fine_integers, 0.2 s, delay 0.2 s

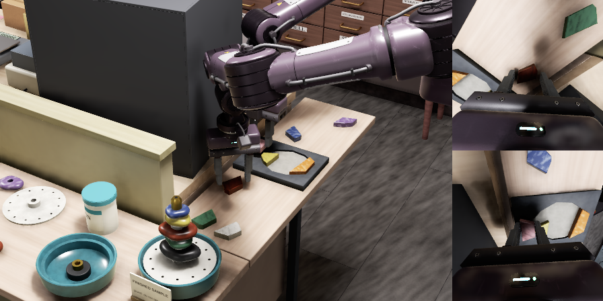R 519 -24 48, 0 0 -100, -100 2 0, 29. L 508 128 36, 0 0 -100, 76 65 0, 53. Base. Camera -179 1319 1007, 43 -72 -55, -86 -50 -1
51898,-2407,4838,-22011,22406,58,2932,50790,12815,3556,-13157,-28501,-28,5345,0,0,0

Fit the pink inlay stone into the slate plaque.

51865,-2399,3803,-22016,22411,-131,2550,50851,12761,2178,-13165,-28496,-26,5345,9,-1,1
